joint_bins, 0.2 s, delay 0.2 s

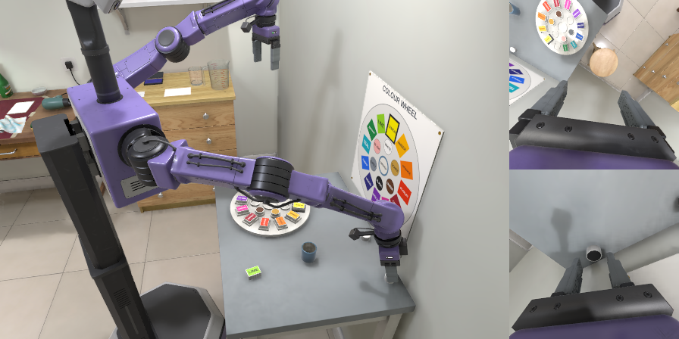R joints 97 53 32 47 110 52 -161, 563 -637 45, 18 -20 -96, 74 67 0, 46. L joints 123 -12 61 20 9 -141 86, 587 22 468, 0 0 -100, 0 100 0, 94. Torso joints 838. Base. Camera -88 -954 864, 43 69 -59, 84 -55 -3

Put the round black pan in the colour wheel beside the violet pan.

120 126 132 123 131 126 127 125 128 128 128 128 128 128 128 255 128 128 128 128
